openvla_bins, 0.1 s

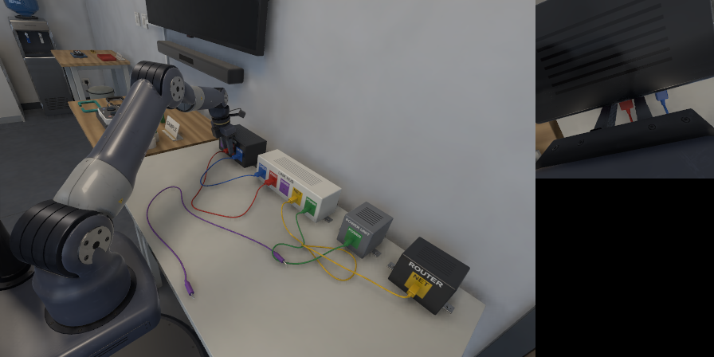R -164 -123 1071, 9 74 66, 64 47 -61, 30. Base. Camera 550, 10 -83 -55

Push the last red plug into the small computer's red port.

128 128 128 128 128 128 79 128 128 128
